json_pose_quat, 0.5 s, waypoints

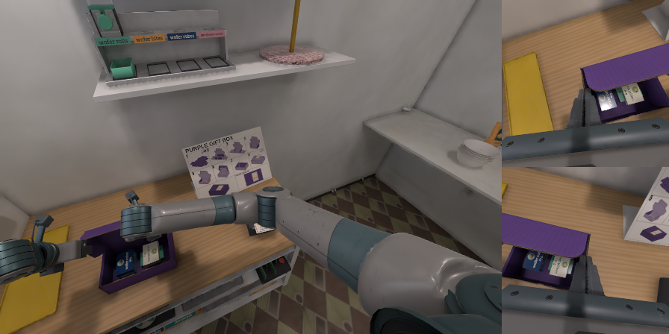R 593 176 181, 50 8 -86, 19 -98 2, 2. L 572 401 183, 51 1 -86, -2 -100 -3, 2. Base. Camera 135 -21 818, 70 -22 -67, -30 -96 0
{"right": {"position": [0.593, 0.176, 0.181], "rotation": [0.014, -0.960, -0.094, -0.264], "gripper": 0.002}, "left": {"position": [0.572, 0.401, 0.183], "rotation": [0.010, -0.964, 0.016, -0.266], "gripper": 0.002}, "base": [0.000, 0.000, 0.000]}

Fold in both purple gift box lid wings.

{"right": {"position": [0.558, 0.181, 0.146], "rotation": [0.019, -0.895, -0.014, -0.446], "gripper": 0.000}, "left": {"position": [0.537, 0.390, 0.148], "rotation": [0.017, -0.892, -0.062, -0.447], "gripper": 0.000}, "base": [0.000, 0.000, 0.001]}
